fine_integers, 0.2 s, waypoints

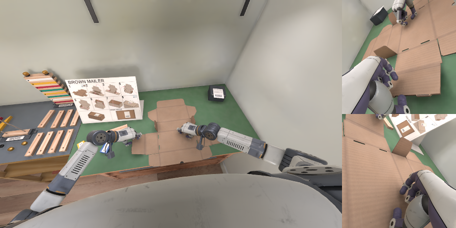R 434 -142 3, 13 15 -98, 61 77 20, 17, tips 15 24 106, 17 69 108, 6 43 74, -10 40 66, -21 39 60. L 427 168 33, 6 -12 -99, -40 90 -14, 20, tips 17 -22 107, 17 -70 107, 7 -44 74, -10 -40 66, -21 -39 59. Base. Head -9 54. Camera 120 -10 704, 58 -9 -81, -15 -99 0
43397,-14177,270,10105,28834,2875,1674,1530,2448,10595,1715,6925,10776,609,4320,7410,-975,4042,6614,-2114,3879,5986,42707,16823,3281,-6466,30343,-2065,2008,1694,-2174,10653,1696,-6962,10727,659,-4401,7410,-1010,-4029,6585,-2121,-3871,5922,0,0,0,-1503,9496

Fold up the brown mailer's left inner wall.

43273,-13980,-415,10156,28845,3034,1729,1970,2356,10791,1713,6924,10776,611,4366,7358,-978,4045,6530,-2087,3873,5991,42709,14838,4891,-6519,30365,-2134,372,1995,-2927,10404,1672,-6964,10719,660,-4403,7420,-1013,-4030,6599,-2089,-3876,5924,-4,10,0,-1490,9484
